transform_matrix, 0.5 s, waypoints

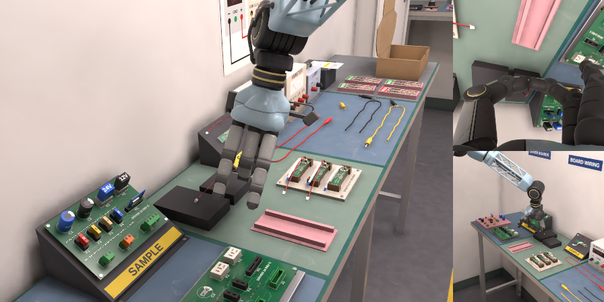R 843 6 98, 15 23 -96, -33 93 17, 0, tips 0 -12 158, 30 97 175, 0 9 161, -30 97 175. Camera 477 637 507, 49 -75 -44, -85 -52 -5
matrix: -0.932 -0.331 0.148 0.843 -0.293 0.927 0.233 0.006 -0.215 0.174 -0.961 0.098; gripper: 0.000; thumb: 0.000 -0.012 0.158; index: 0.030 0.097 0.175; middle: 0.000 0.009 0.161; ring: -0.030 0.097 0.175

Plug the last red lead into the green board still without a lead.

matrix: -0.655 -0.754 0.037 0.799 -0.734 0.648 0.204 -0.087 -0.178 0.107 -0.978 0.097; thumb: 0.000 -0.003 0.153; index: 0.030 0.095 0.176; middle: 0.000 -0.004 0.152; ring: -0.030 0.095 0.176
